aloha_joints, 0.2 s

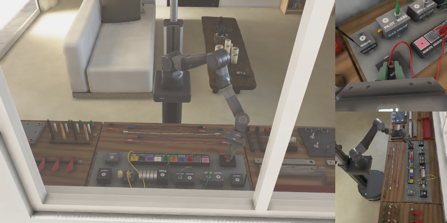R joints -41 71 64 -51 45 108, 688 331 59, 51 -29 -81, -50 -87 0, 19. Torso joints 524. Base. Camera 1991 12 1422, -78 -2 -63, -3 100 0
[-0.718, 1.233, 1.117, -0.897, 0.786, 1.890, 0.17, 0.524, 0.000, 0.000, 0.000]

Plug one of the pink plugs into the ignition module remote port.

[-0.725, 1.220, 1.125, -0.892, 0.793, 1.891, 0.17, 0.524, 0.000, 0.000, 0.000]
